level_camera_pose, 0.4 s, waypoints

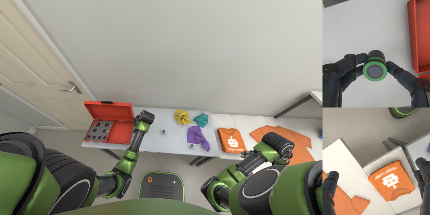R 556 687 114, 0 100 0, -87 0 50, 126, tips 0 -75 146, 12 74 147, -12 74 147. L -151 773 355, 1 100 0, -92 1 40, 28, tips 0 23 145, 12 -22 146, -12 -22 146. Base. Camera 881, 0 81 59, 100 0 0
R639672279500600500413500550126t500500500i500500500m500500500 L462693339501600500408501540028t500500500i500500500m500500500 B500500500

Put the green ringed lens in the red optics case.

L424693345500600500402500522013t500483494i500514495m500515495
